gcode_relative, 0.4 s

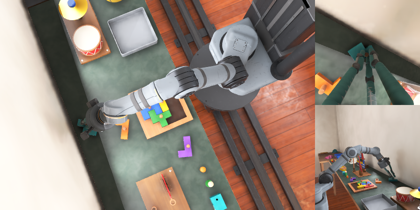R 772 57 51, 49 -18 -85, 80 -29 53, 16. Camera 555 321 1338, -6 -17 -98, -92 40 -1

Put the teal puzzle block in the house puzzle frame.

G91 G1 X-39.3 Y7.6 Z39.1 A-0.1 B0.0 C13.6 S0.0
